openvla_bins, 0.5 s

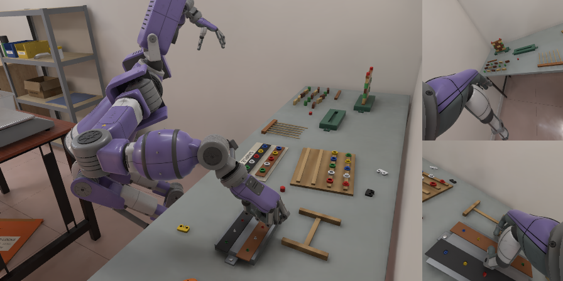R 131 195 750, 14 83 54, 87 16 -47, 17, tips 17 24 106, 17 69 108, 6 43 74, -10 40 66. L -1 -453 1489, 6 90 43, -99 11 -9, 96, tips 15 12 123, 21 -106 124, 4 -106 125, -13 -107 122. Camera 541, -6 -90 -43

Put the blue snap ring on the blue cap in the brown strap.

181 92 174 121 111 122 36 128 130 128 129 125 128 128 128 129 128 128 128 128 128 128 128 128 128 255 128 128 128 128 128 128 128 128 128 128 128 128
